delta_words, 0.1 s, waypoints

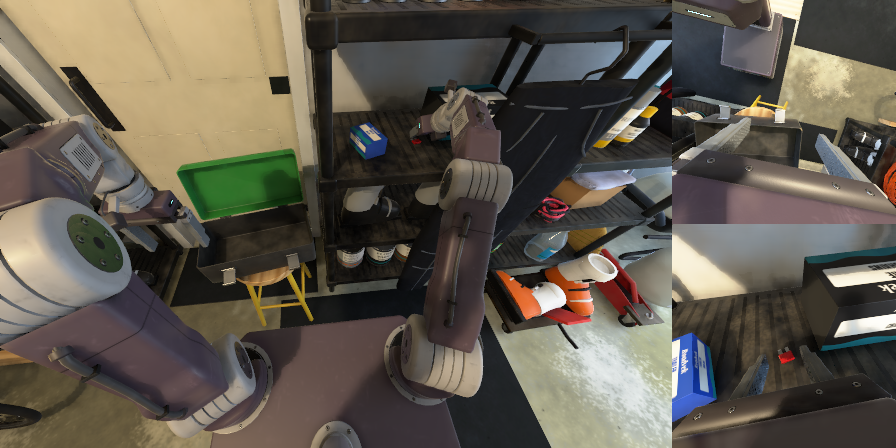R 297 415 726, -1 66 75, 99 -12 11, 55. L -373 444 291, 0 100 0, -99 0 -10, 110. Head -6 52. Camera 1445, 0 79 61, 100 0 0

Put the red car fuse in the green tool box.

R right 1 down 3 away 5 cw 1 tipleft 2 L up 1 E501500
